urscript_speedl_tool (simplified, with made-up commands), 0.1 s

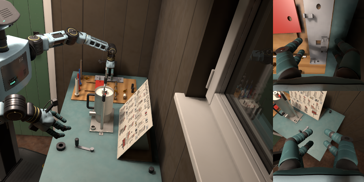R -200 723 738, 58 71 40, 57 0 -82, 28, tips 19 -22 131, 19 22 131, -19 22 131, -19 -23 131. L -75 1039 1674, 0 100 0, -4 0 100, 81, tips 19 49 131, 19 -49 131, -19 -49 131, -19 49 131. Base. Camera 1870, 7 57 82, 99 -13 0

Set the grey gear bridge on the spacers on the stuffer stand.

right: speedl(in_tool([0.000, 0.000, 0.000, 0.00, 0.00, 0.00]), a=5)
right: rq_move(190)
right: set_thumb([0.000, 0.000, 0.000])
right: set_index([0.000, 0.000, 0.000])
right: set_middle([0.000, 0.000, 0.000])
right: set_ring([0.000, 0.000, 0.000])
left: speedl(in_tool([-0.002, 0.001, 0.067, 0.00, 0.00, 0.00]), a=5)
left: rq_move(69)
left: set_thumb([0.000, 0.000, 0.000])
left: set_index([0.000, 0.000, 0.000])
left: set_middle([0.000, 0.000, 0.000])
left: set_ring([0.000, 0.000, 0.000])
set_base([0.000, 0.000, 0.00])
